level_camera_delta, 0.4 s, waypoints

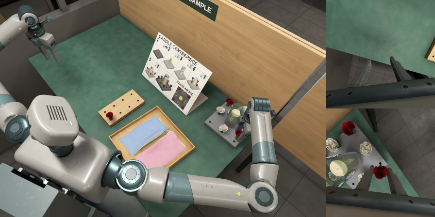R 387 964 466, 0 100 0, -5 0 -100, 43. L -594 839 860, 0 100 0, 92 0 -39, 61. Base. Camera 1078, 1 84 54, 100 -1 0

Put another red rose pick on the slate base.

R499512502500501501497 L500500500 B500500500
